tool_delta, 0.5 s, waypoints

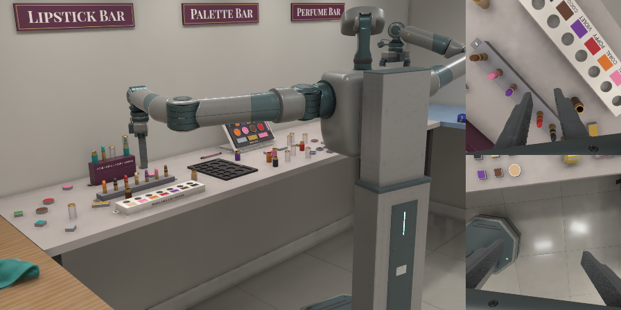R 734 313 2262, 0 100 0, 89 0 45, 128. L -354 504 1783, 0 100 0, 15 0 -99, 36. Base. Camera 622, -1 26 97, 100 3 0

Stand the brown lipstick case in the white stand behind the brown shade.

R500500500 L438573526499500464500 B500500500
